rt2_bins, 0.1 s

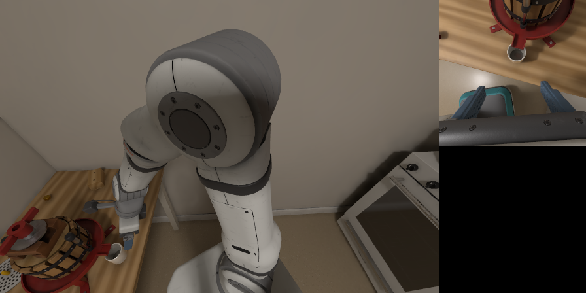R 318 280 202, 3 36 -93, 100 -7 0, 91. Base. Camera -3 112 765, 65 -34 -68, -46 -89 0

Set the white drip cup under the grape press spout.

1 128 128 128 128 128 128 44 128 128 128
